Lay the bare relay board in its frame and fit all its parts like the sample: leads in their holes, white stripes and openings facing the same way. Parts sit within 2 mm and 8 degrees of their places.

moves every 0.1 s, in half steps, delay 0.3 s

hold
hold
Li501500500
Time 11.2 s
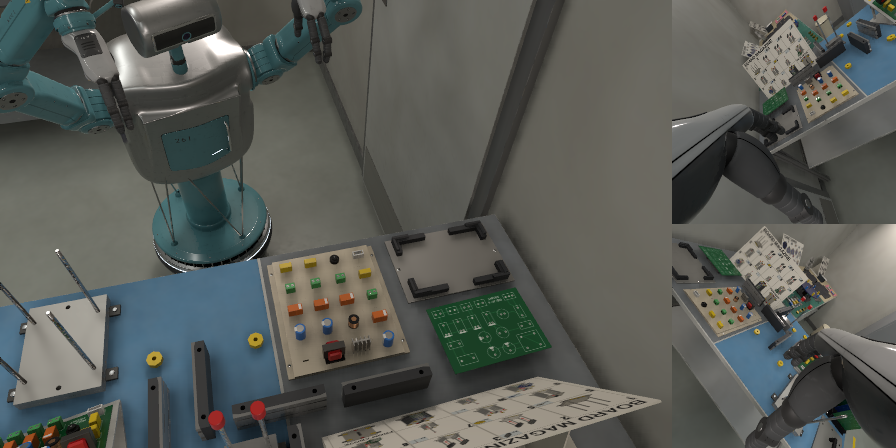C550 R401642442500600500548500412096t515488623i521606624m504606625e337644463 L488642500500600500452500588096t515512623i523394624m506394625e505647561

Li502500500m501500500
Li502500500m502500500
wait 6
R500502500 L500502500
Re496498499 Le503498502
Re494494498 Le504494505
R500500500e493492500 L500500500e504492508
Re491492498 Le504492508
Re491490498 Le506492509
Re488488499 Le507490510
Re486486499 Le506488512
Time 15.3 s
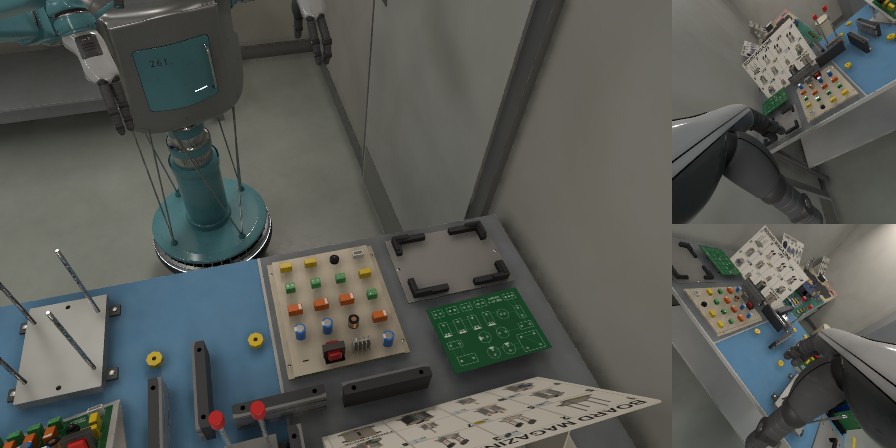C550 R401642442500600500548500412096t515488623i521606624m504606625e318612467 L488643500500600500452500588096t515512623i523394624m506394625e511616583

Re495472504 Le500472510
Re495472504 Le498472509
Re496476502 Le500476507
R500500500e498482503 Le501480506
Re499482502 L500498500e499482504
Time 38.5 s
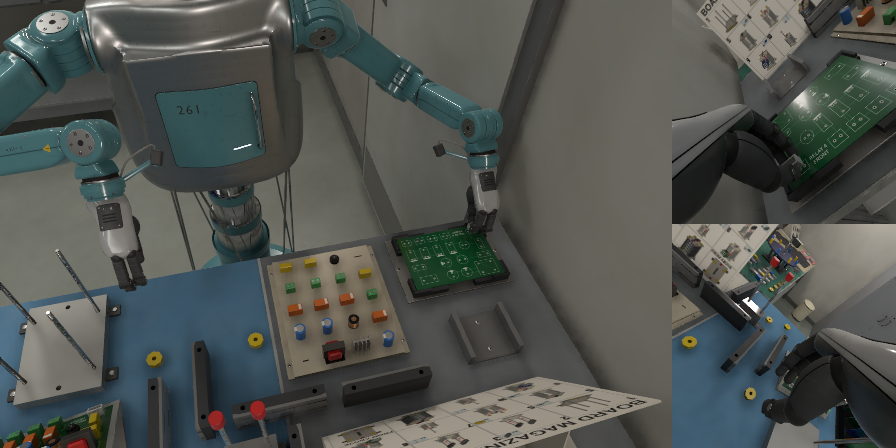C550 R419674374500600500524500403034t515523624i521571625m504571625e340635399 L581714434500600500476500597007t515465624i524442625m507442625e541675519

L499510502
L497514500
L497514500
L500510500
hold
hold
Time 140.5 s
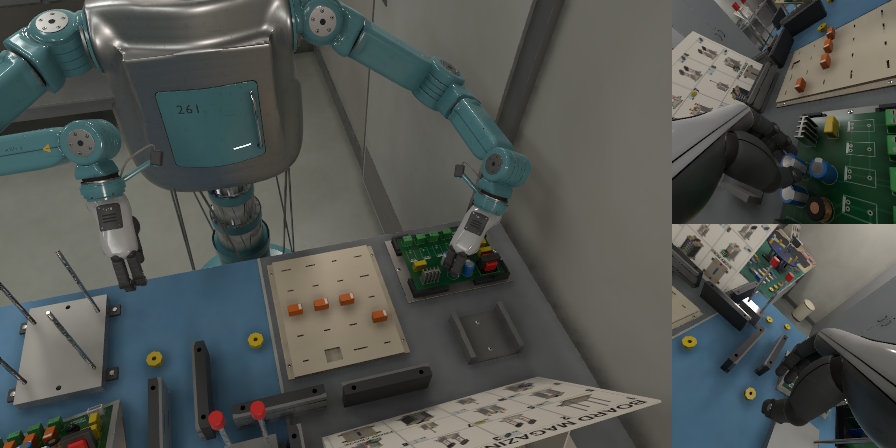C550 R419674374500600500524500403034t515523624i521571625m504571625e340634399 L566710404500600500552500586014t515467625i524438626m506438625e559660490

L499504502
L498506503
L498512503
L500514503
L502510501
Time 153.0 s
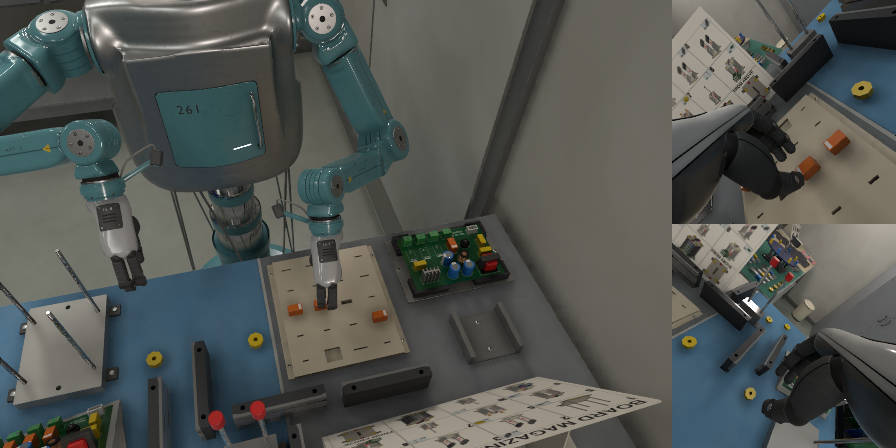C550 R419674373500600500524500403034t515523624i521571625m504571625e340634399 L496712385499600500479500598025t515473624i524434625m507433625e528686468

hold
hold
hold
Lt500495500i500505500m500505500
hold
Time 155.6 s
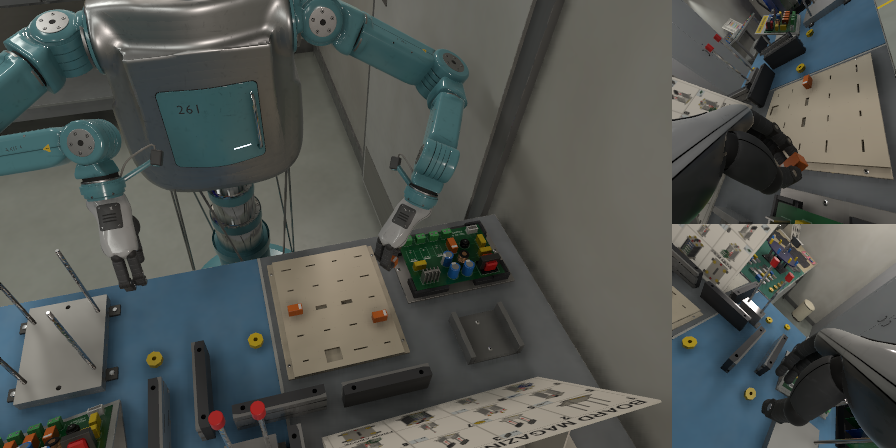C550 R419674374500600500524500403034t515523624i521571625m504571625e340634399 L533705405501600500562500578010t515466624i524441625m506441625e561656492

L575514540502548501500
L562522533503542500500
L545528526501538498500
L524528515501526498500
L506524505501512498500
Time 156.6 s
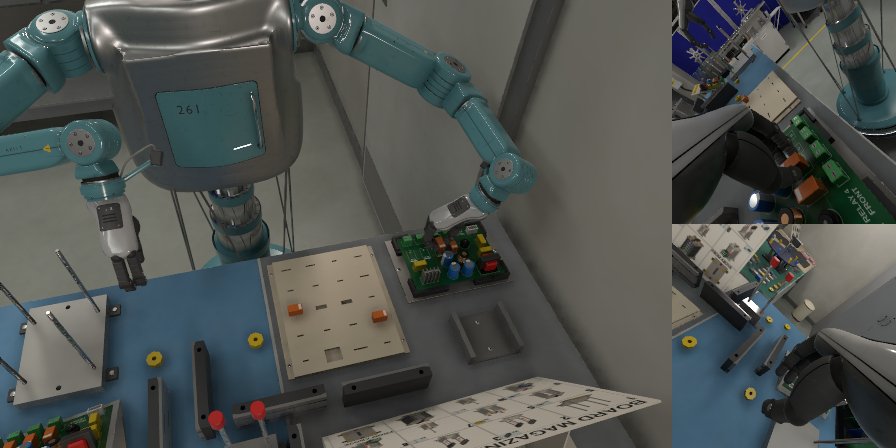C550 R419674374500600500524500403034t515523624i521571625m504571625e340634399 L560712419500600500597500524010t515466624i524441625m506441625e561656487

L500508500500502500500
L500514500
L498514499
L498510499
hold
hold
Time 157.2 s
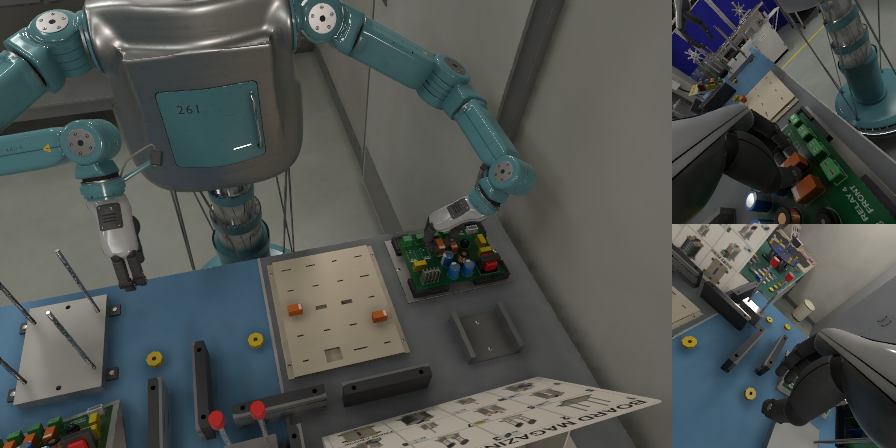C550 R419674374500600500524500403034t515523624i521571625m504571625e340634399 L560714420500600500597500523010t515466624i524441625m506441625e560657486

L502500501t500492498i499505499m500505498
Lt500497499i500502499m500502499
Lt500501500i500499500m500499500
L500500500t500501500i500498500m500498500
L497500500t500501500i500498500m500498500
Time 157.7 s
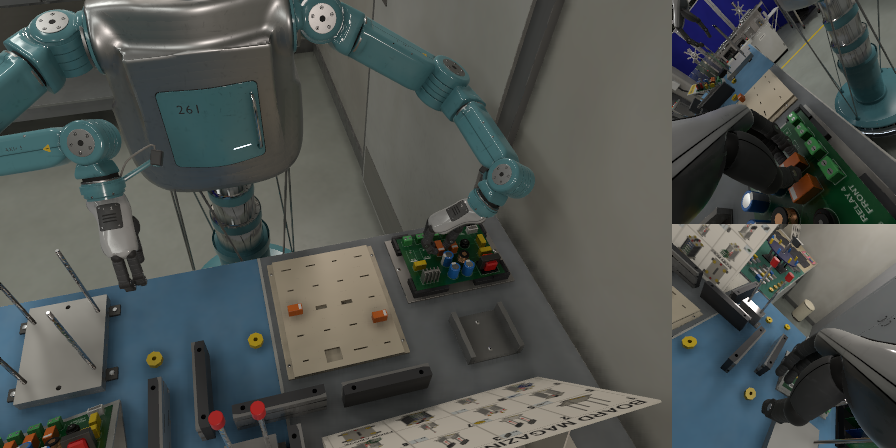C550 R419674374500600500524500403034t515523624i521571625m504571625e340634399 L560715419500600500597500523011t515467624i524441625m506441625e560657486

L496500499t500502500i500497500m500498500
L494498498t500506500i500495500m500494500
Lt500505500i500495500
L497494500
L500488500
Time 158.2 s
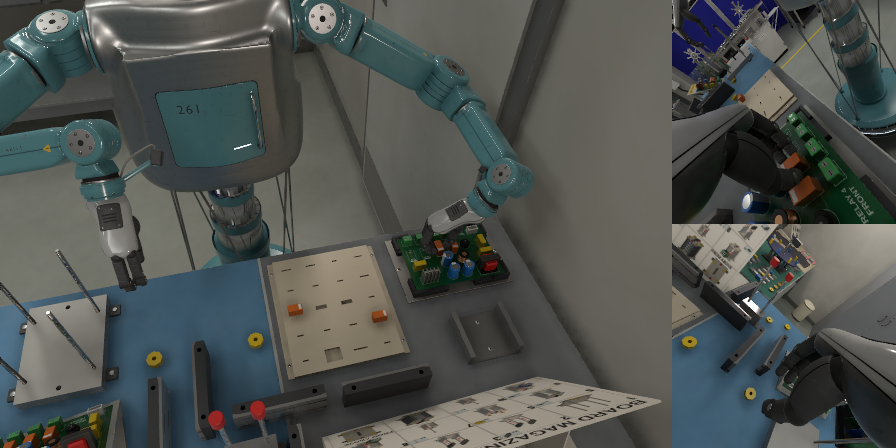C550 R419674374500600500524500403034t515523624i521571625m504571625e340634399 L559715419500600500597500523019t515470624i524437625m506437626e560657486

L497478498500496500500
L489472495500488500500
L469472485500476500500
L445478474499466502500
L424486464499458502500
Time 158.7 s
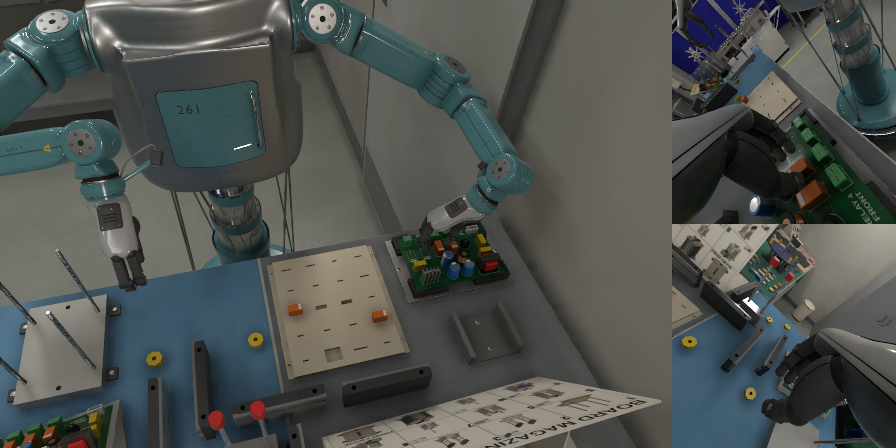C550 R419674374500600500524500403034t515523624i521571625m504571625e340634399 L558711419500600500597500525025t515473624i524433625m506433626e561656487

L415490457500452500500
L409492455500448500500
L407494454499444502500
L407498454499442502500
L406500453499442502500
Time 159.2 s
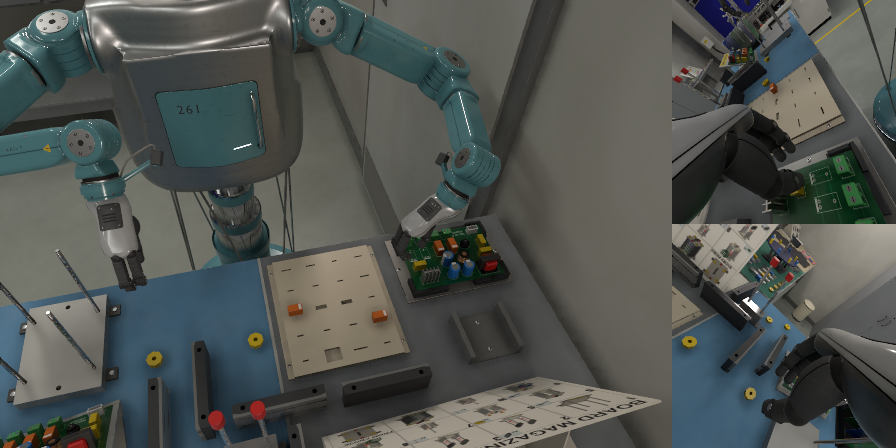C550 R419674374500600500524500403034t515523624i521571625m504571625e340634399 L541707411501600500582499557025t515474624i524433625m506433626e561656492

L406500453499442502500
L406500453497442500500
L407502454498442499500
L407504454500442500500
L408506453500446500500
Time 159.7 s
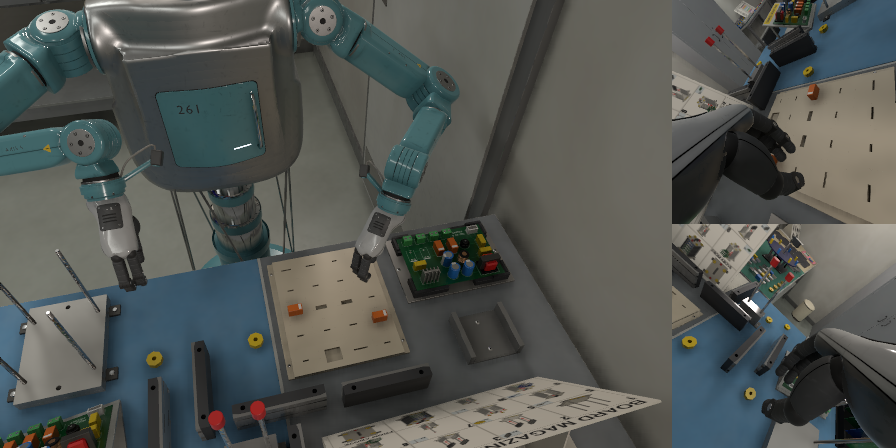C550 R419674374500600500524500403034t515523624i521571625m504571625e340634399 L517707399500600501543499590026t515474624i524433625m506433626e556664487

L410508454498448499500
L412514458498454499500
L417522461498460499500
L445534474500472500500
L474544488500484500500
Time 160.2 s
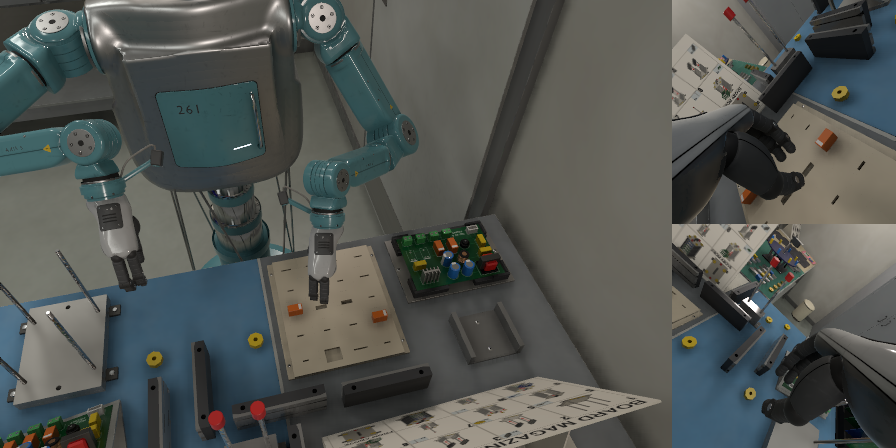C550 R419674374500600500524500403034t515523624i521571625m504571625e340634399 L490709385500600500490500600026t515474624i524433625m506433626e529684466

L492540497500492500500
L498526499
hold
hold
hold
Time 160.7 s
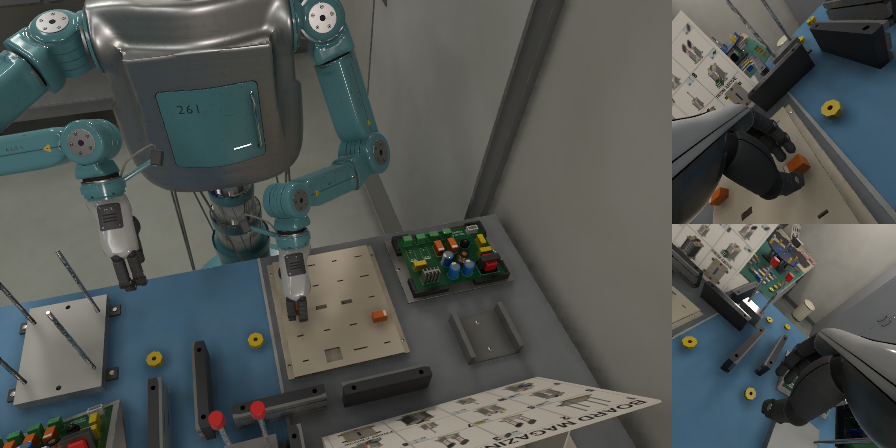C550 R419674374500600500524500403034t515523624i521571625m504571625e340634399 L483717381500600500476500597026t515474624i524433625m506433626e518688462

Lt500497500i499503500m500503500
Lt500495500i499505500m500506500
Lt500495500i500505500
Lt500495500i500505500m500506500
Lt500496500i500505500m500506500
Lt500496500i500505500m500506500
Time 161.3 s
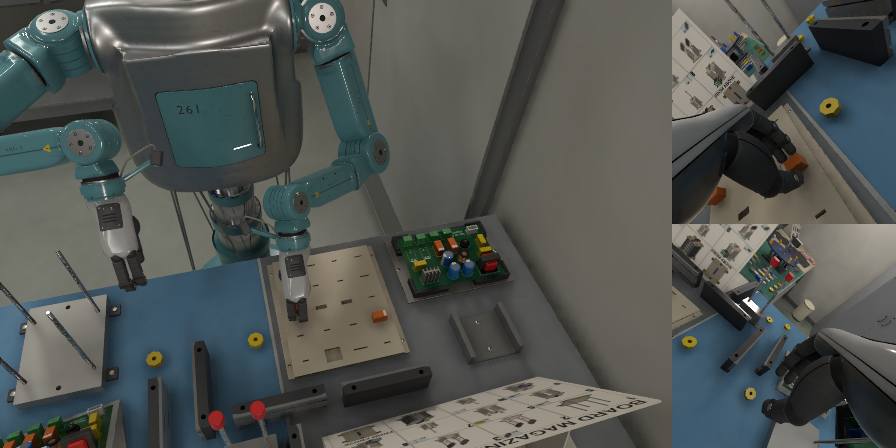C550 R419674374500600500524500403034t515523624i521571625m504571625e340634399 L483718382500600500476500597017t515469624i524438625m506438626e518688463

Lt500498499i500501499m500501499
Lt500493498i499502499m500502498
L500502500t501488496i499504498m500504497
Lt501487496i499505498m500506497
Li499506498
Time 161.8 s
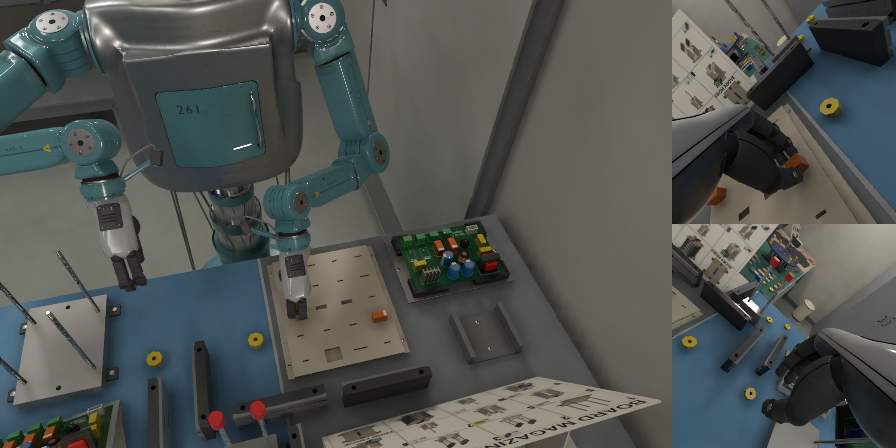C550 R419674374500600500524500403034t515523624i521571625m504571625e340634399 L483718381500600500476500597012t515468625i524441625m506441626e518688463

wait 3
L500498500
L500490500
L502480501500502500500
L514470508500516500500
L533464516500530500500
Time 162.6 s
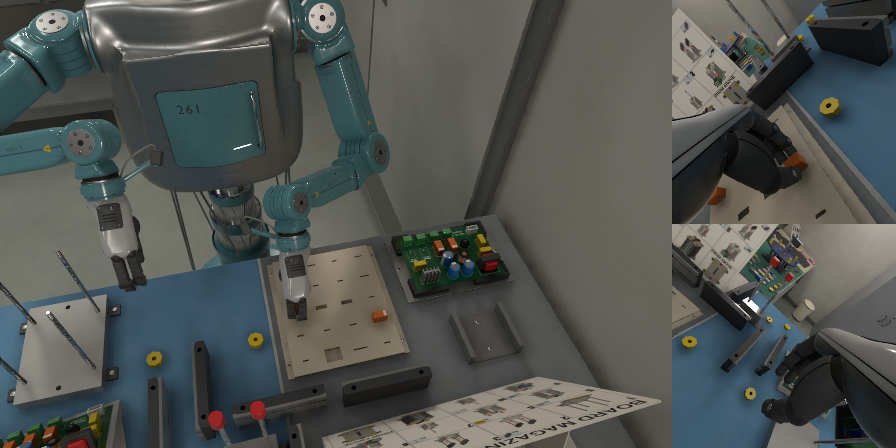C550 R419674374500600500524500403034t515523624i521571625m504571625e340634399 L483717382500600500476500597011t515467624i524441625m507441625e518688463

L560464529500540500500
L580468539500546500500
L590476546500552500500
L593482549502556501500
L595488550502560501500
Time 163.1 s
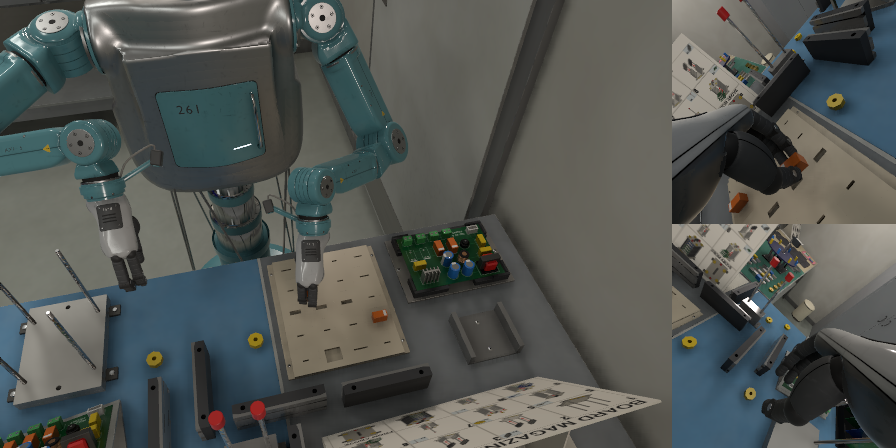C550 R419674374500600500524500403034t515523624i521571625m504571625e340634399 L494709387500600500503500600011t515466624i524441625m507441625e534682469

L597492551502560501500
L598494549502560501500
L599496548502560501500
L599498548500560500500
L598502549499560502500
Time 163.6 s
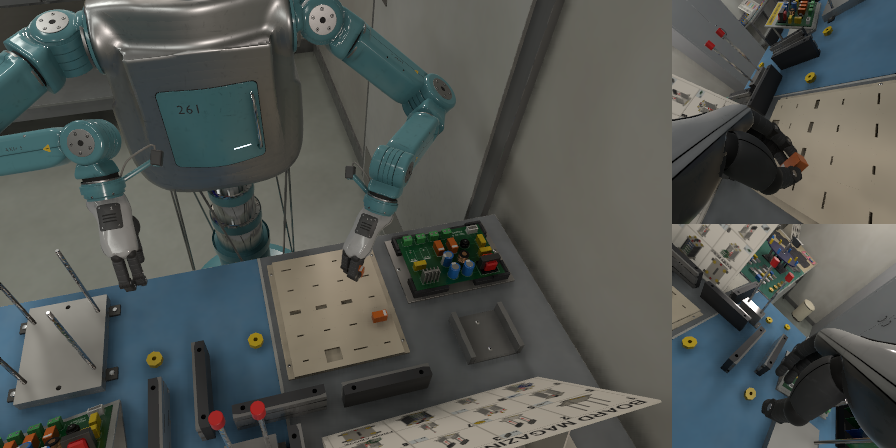C550 R419674374500600500524500403034t515523624i521571625m504571625e340634399 L519705401501600500554499584011t515466624i524441625m507441625e557663486

L598508549500556503500
L594512547502552501500
L579518541501548498500
L561526532501544498500
L534530518503532500500
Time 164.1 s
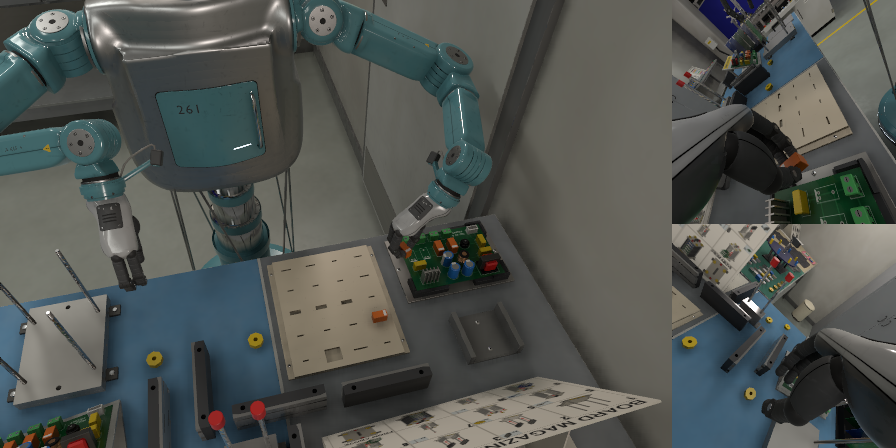C550 R419674374500600500524500403034t515523624i521571625m504571625e340634399 L544706413499600499589501547011t515466624i524441625m507441625e563653492

L512528507503518500500
L503518502
L500508503501502498500
L500502500
hold
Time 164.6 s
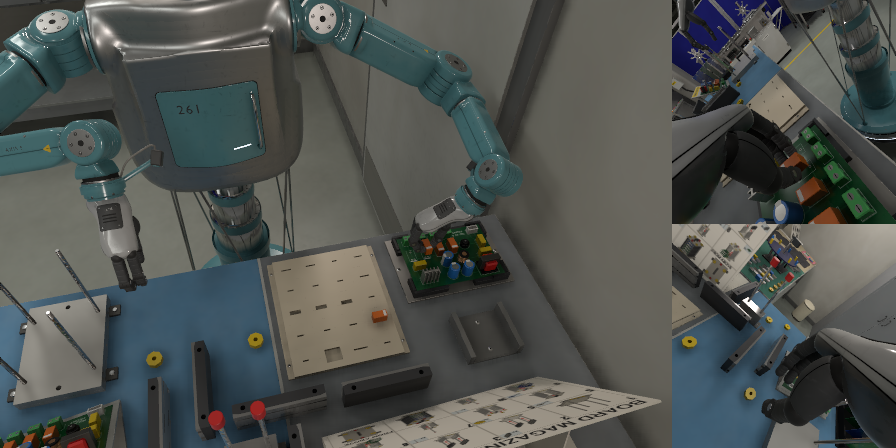C550 R419674373500600500524500403034t515523624i521571625m504571625e340634399 L552712418499600500597501524011t515466624i524441625m507441625e561656487

hold
L500504500500502500500
L500508500500506500500
L500512500
L500514500
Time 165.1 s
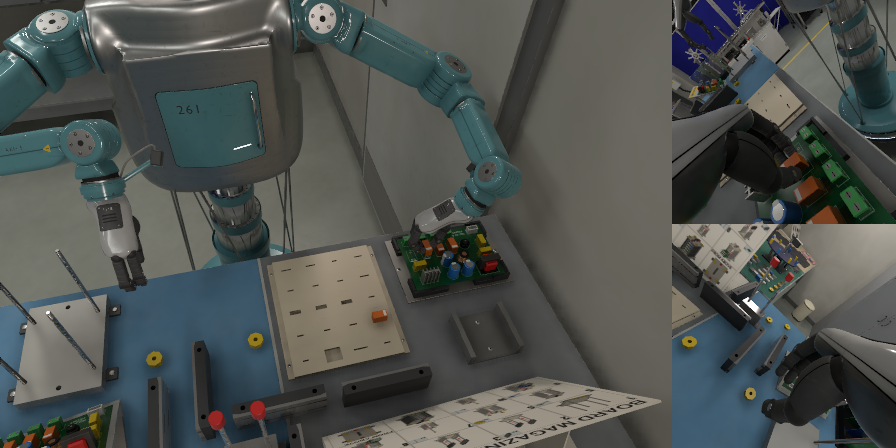C550 R419674374500600500524500403034t515523624i521571625m504571625e340634399 L552713418500600500597500523011t515466624i524441625m507441625e561656487

L500510500
hold
hold
Lt501491498i499504499m499505498
Lt500497499i500501499m500502499
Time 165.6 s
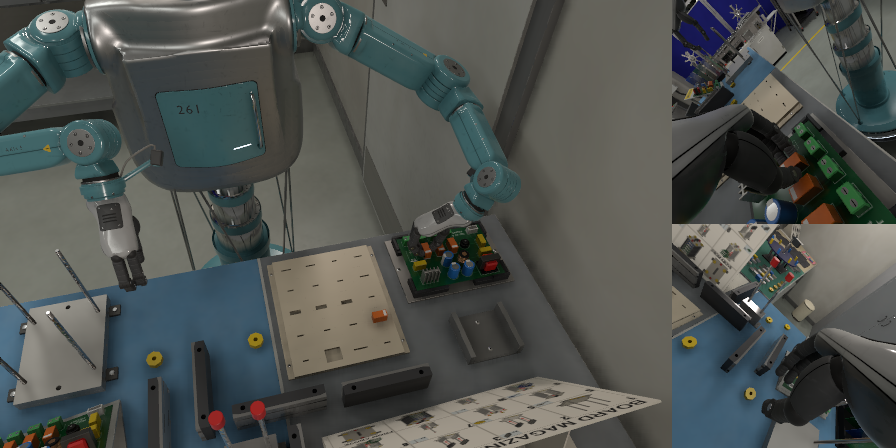C550 R419674374500600500524500403034t515523624i521571625m504571625e340634399 L552715418500600500598500521010t515466624i524441625m507441625e560657486

Lt500501500i500499500m500499500
Lt500501500i500499500
L497500500t500502500i500498500m500498500
L496500499t500502500i500497500m500497500
L496498499t500505500i500495500m500493500
L496498499
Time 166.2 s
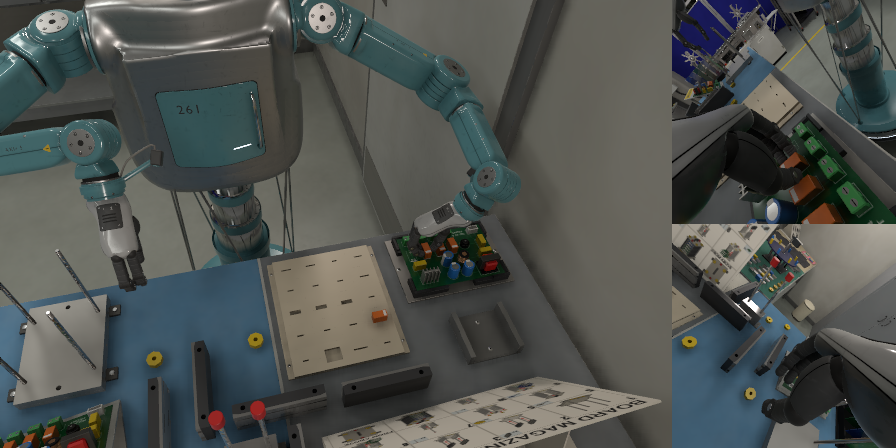C550 R419674374500600500524500403034t515523624i521571625m504571625e340634399 L552715418500600500598500521014t515469624i524439625m506440625e560657486

L497494500i500497500
L498488499m500499500
L500484500
L500480497500498500500
L494476491500486500500
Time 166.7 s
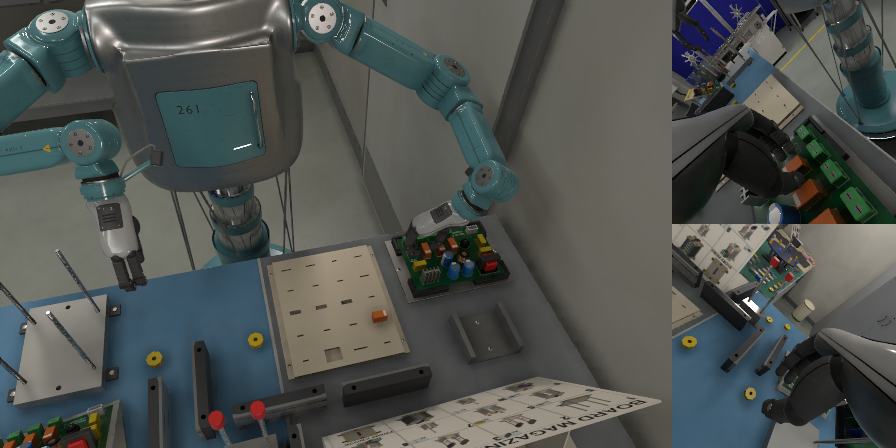C550 R419674374500600500524500403034t515523624i521571625m504571625e340634399 L551714417500600500598500521025t515473624i524434625m506433625e561657487

L487476481500472500500
L478480469500462500500
L472486460499456502500
L469490455499450502500
L468494452500448500500
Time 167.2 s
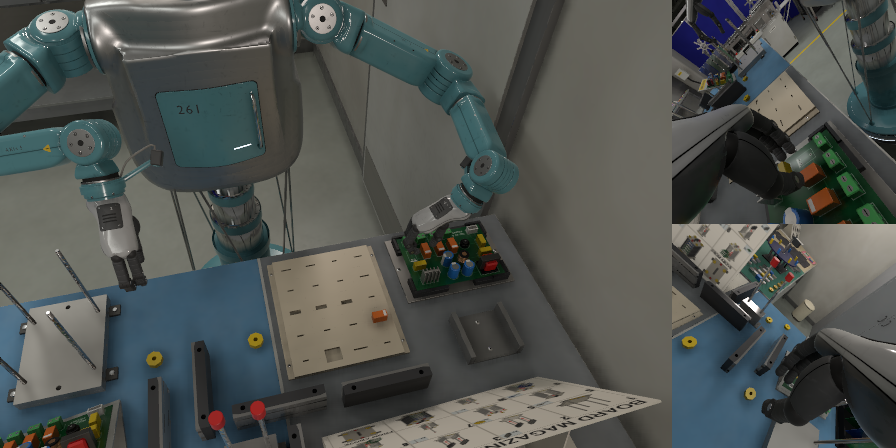C550 R419674374500600500524500403034t515523624i521571625m504571625e340634399 L549708414500600500593500538025t515473624i524434625m506433625e562655488

L468496452500444500500
L468498452500442500500
L469498455500440500500
L469500455498440499500
L467502454497440500500
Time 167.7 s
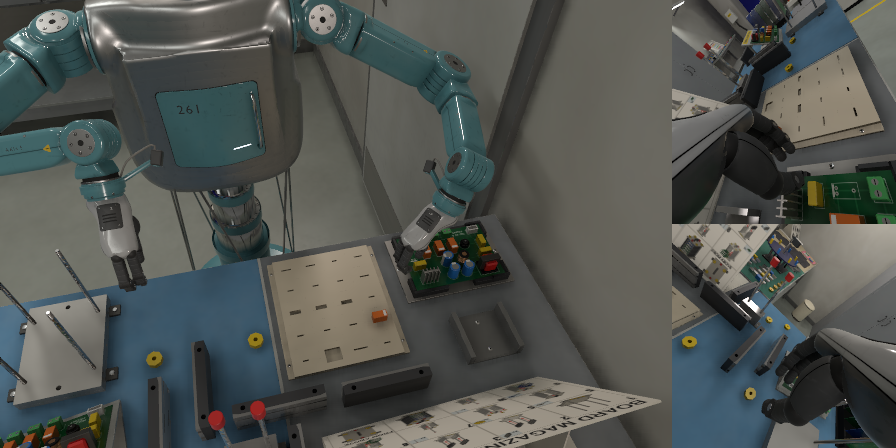C550 R419674374500600500524500403034t515523624i521571625m504571625e340634399 L541706401500600501564500577025t515473624i524434625m506433625e561656488

L468504452499442502500
L468506452500444500500
L469508455500446500500
L469508455498448499500
L470514456498454499500
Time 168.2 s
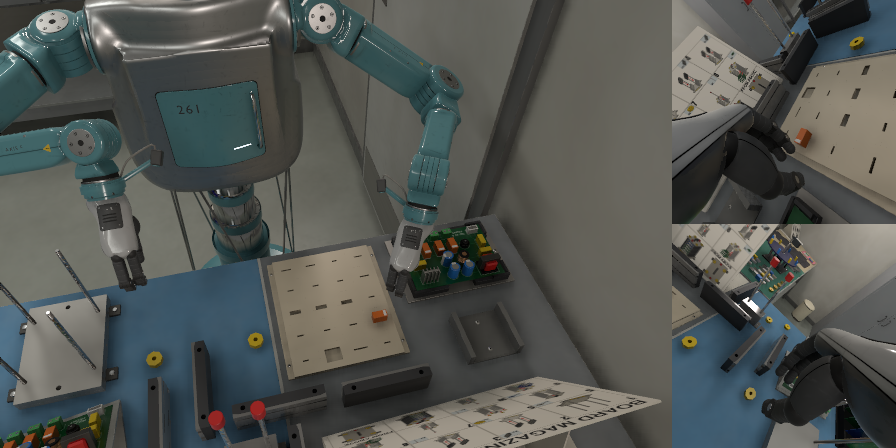C550 R419674374500600500524500403034t515523624i521571625m504571625e340634399 L532707389500600500516500599025t515473624i524434625m506433625e556664482

L477524463500462500500
L483536475501472498500
L492538487501484498500
L496532495
L500524500
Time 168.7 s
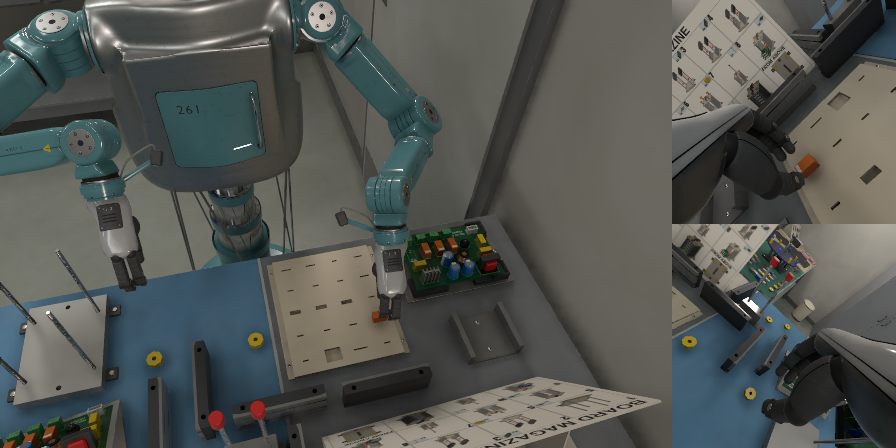C550 R419674373500600500524500403034t515523624i521571625m504571625e340634399 L526711379499600500480500598025t515473624i524434625m506433625e546673472

L499514502
hold
L500502500
hold
hold
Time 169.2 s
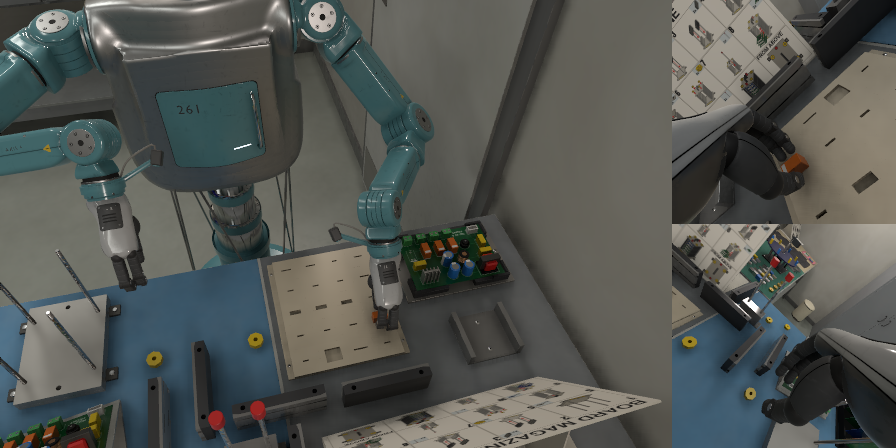C550 R419674374500600500524500403034t515523624i521571625m504571625e340634399 L525718378500600500476500597025t515473624i524434625m506433625e542676471

Lt500497500i500502500m500503500
Lt500495500i500504500m500505500
Lt500495500i500504500m500505500
Lt500496500i500504500m500506500
Lt500496500i500504500m500506500
Lt500496500i500505500m500506500
L500496500t500501500i500505500m500501499
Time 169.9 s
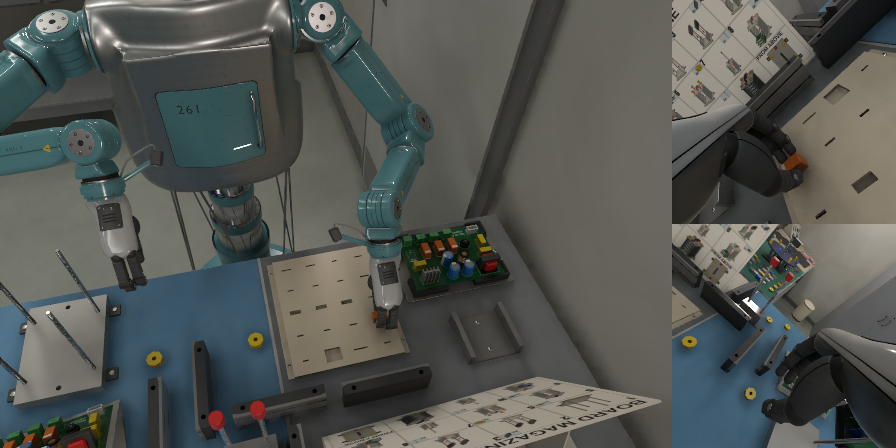C550 R419674374500600500524500403034t515523624i521571625m504571625e340634399 L525718378500600500476500597016t515469624i524437625m506438626e542676471

L502490501t500496499i500501500m500502499
L502480501498508499500t501490497i499501499m500504498
L502470507498518499500t501485495i499503498m499506497
L509464519499530502500t501487496
L518464530500540503500i499506498m499507497
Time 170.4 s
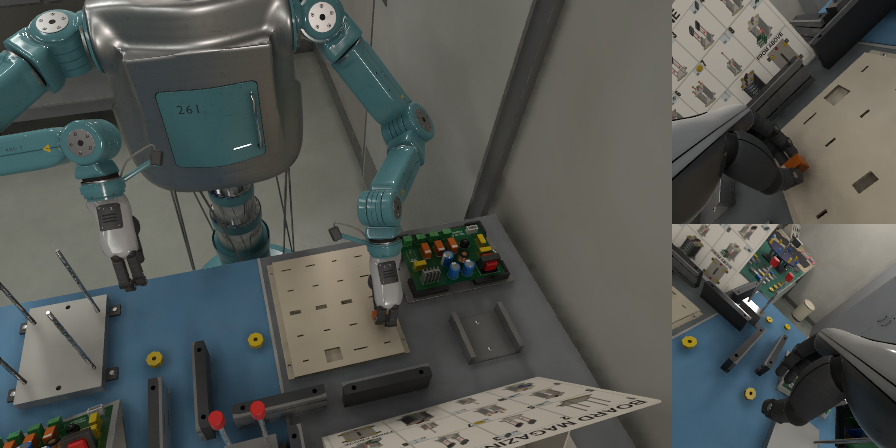C550 R419674374500600500524500403034t515523624i521571625m504571625e340634399 L525716378500600500477500597012t515468625i524441626m507441626e543676471

L523470539502548501500
L524478545500552500500
L525484551500554500500
L527486552502558501500
L528488550502560501500
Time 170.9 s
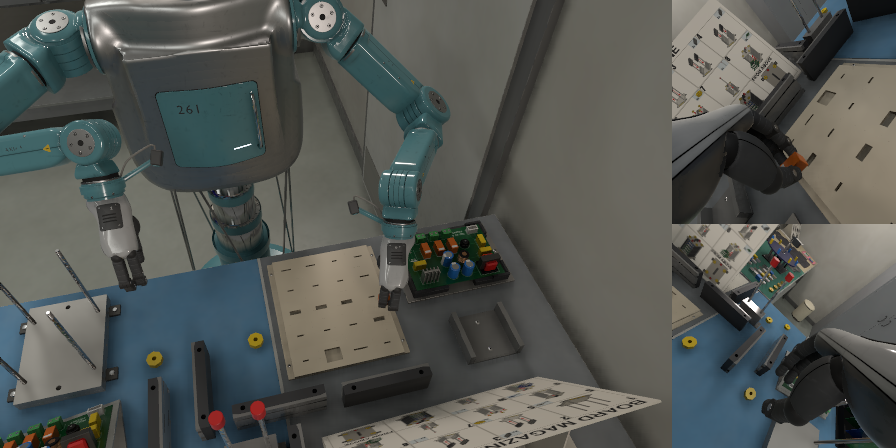C550 R419674374500600500524500403034t515523624i521571625m504571625e340634399 L529708385500600500510500599010t516466624i524440625m506442625e554666479

L528494550502560501500
L528498550502560501500
L527498552502558501500
L527500552500556500500
L527506552500556500500
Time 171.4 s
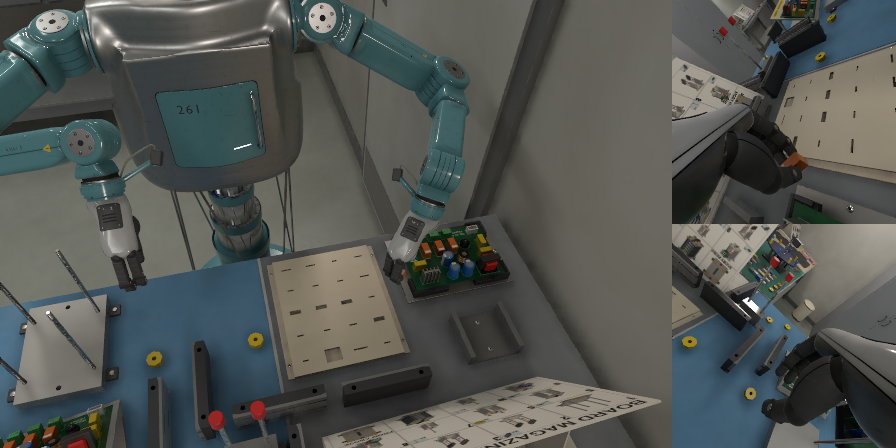C550 R419674374500600500524500403034t515523624i521571625m504571625e340634399 L535705397500600500555500584010t516466624i524440625m506442625e561657486

L528512550502552501500
L526518546502548501500
L520524534500542500500
L511528523500534500500
L505524511501520498500
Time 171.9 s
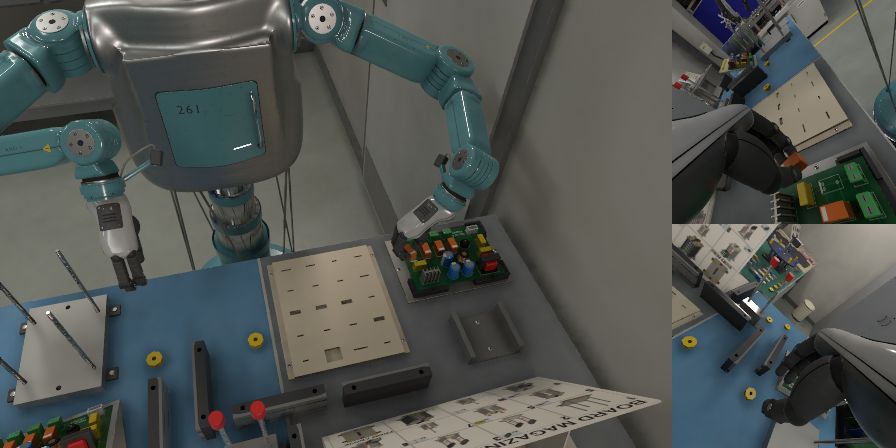C550 R419674374500600500524500403034t515523624i521571625m504571625e340634399 L543706412500600500590500543010t516466624i524440625m506442625e562653489

L500518503
L500510500
Lt499489497
hold
hold
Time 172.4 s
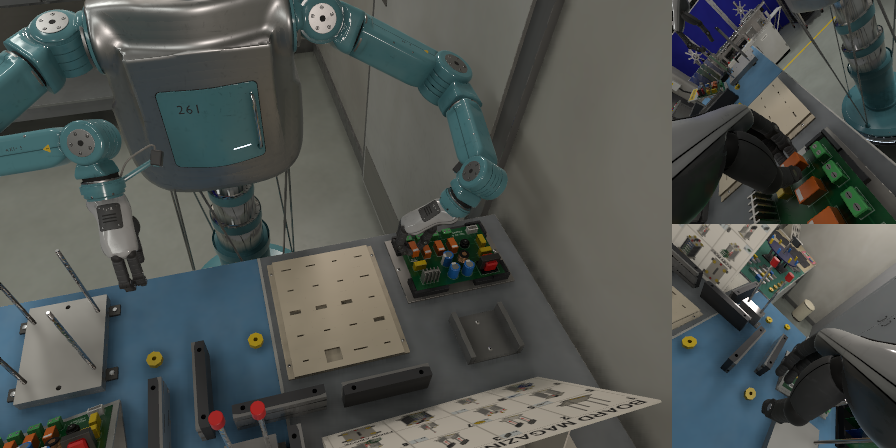C550 R419674374500600500524500403034t515523624i521571625m504571625e340634399 L545712416500600500597500523010t516466624i524440625m506442625e561656487

L500502500500508500500
L498508499500516500500
L498512499500512500500
L500514500
L500510500
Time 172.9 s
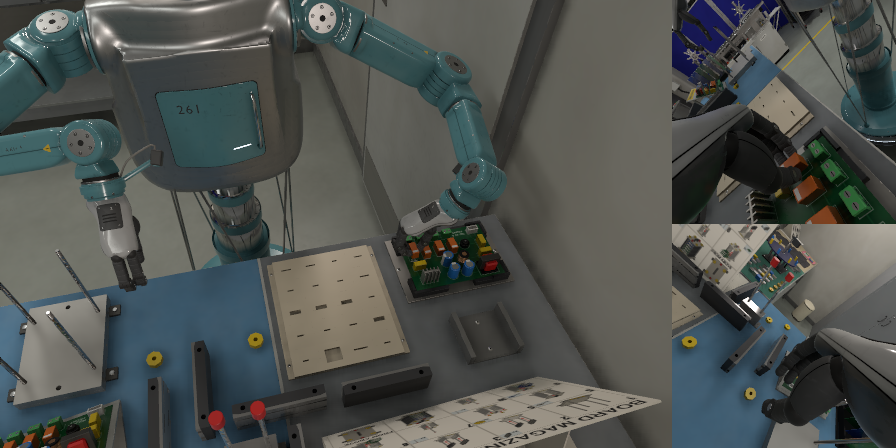C550 R419674374500600500524500403034t515523624i521571625m504571625e340634399 L545713416500600500598500520011t515467624i524441625m506442625e561656486

hold
hold
Lt501491497i499504499m500505498
Lt500497499i500501499m500502499
L500500500t500501500i500499500m500499500
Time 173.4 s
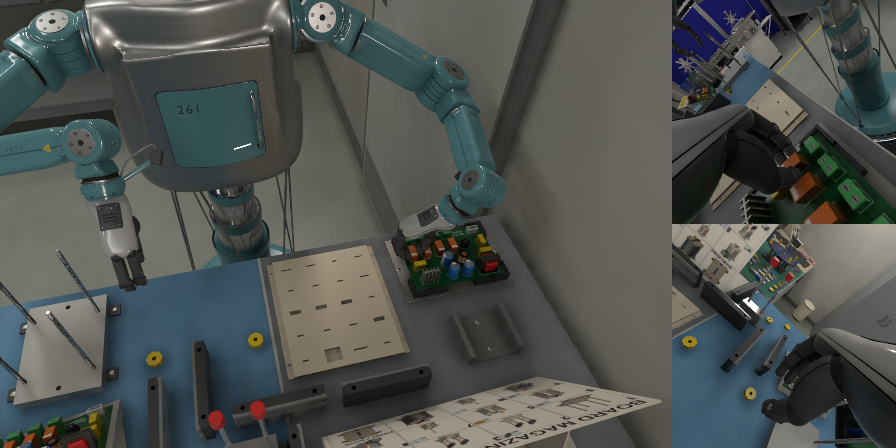C550 R419674374500600500524500403034t515523624i521571625m504571625e340634399 L545715416500600500599500516011t515467624i523441625m506442625e560657485

Lt500501500
Lt500502500i500498500m500498500
L496500499t500502500i500497500m500497500
Lt500505500i500494500m500493500
L496498499
L497492500
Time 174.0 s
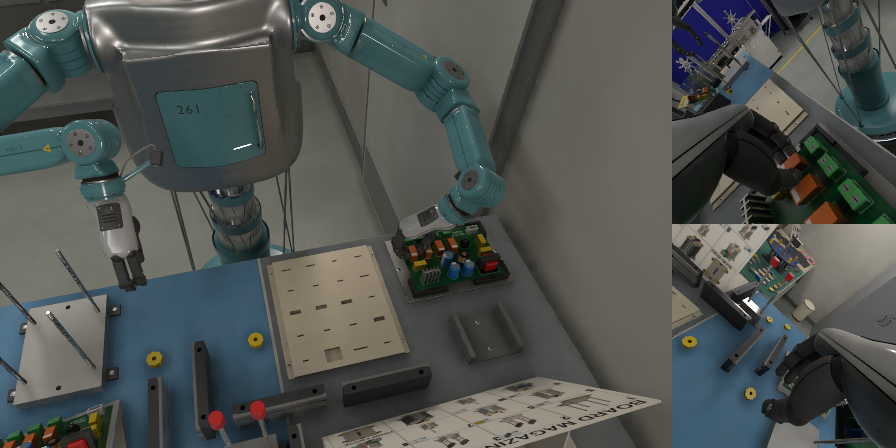C550 R419674374500600500524500403034t515523624i521571625m504571625e340634399 L544715416500600500599500516016t515470624i524438625m506439626e560657485

L497488500
L500486500
L500482500t501500500
L500474500
L498468499500498500500
